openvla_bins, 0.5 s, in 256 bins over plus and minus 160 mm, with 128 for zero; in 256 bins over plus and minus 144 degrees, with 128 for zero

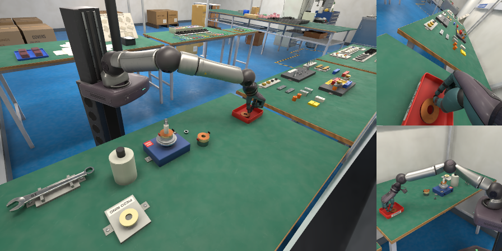R 334 -82 1031, -5 81 58, 84 -28 46, 0, tips 15 37 124, 16 55 126, 6 43 75, -10 40 66, -22 39 60. Base. Camera 542, 4 -81 -58

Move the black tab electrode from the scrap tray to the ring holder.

128 115 119 128 128 128 0 128 135 125 129 120 125 128 128 126 128 128 126 128 128 126 128 128 128
